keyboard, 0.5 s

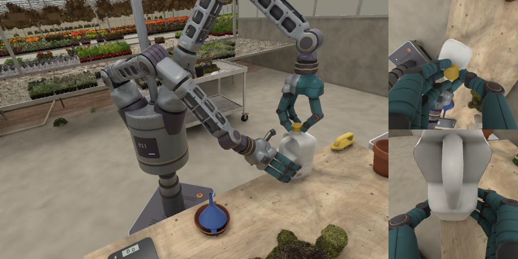R 363 702 849, 76 62 22, 28 -1 -96, 109, tips 0 -70 232, 37 68 235, 0 67 235, -37 64 235. L 414 498 859, 0 100 -1, 62 -1 -79, 40, tips 0 30 232, 37 -17 231, 0 -39 235, -37 -17 232. Camera 784, -5 49 87, 100 10 0

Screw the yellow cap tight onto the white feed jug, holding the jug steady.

R> x14 L> d1 f4 x15
